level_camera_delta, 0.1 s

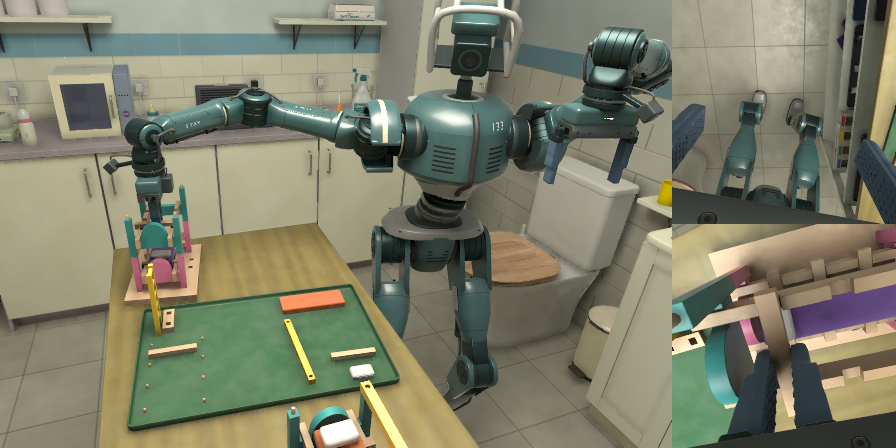R -398 512 994, 0 100 0, -19 0 98, 12. L 438 285 778, 0 100 0, -99 0 -11, 110. Base. Camera 691, 2 45 89, 100 -4 0

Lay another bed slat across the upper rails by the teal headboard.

R500506499500500500496 B500500500
